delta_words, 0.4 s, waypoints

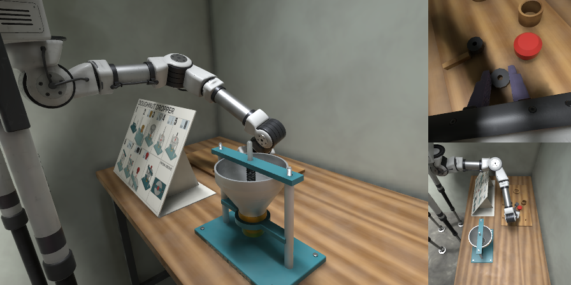R 78 366 849, -26 69 68, 94 1 35, 29. Base. Camera 399, -3 31 95, 100 8 0

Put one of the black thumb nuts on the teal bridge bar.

R right 1 up 32 near 5 cw 2 close 29
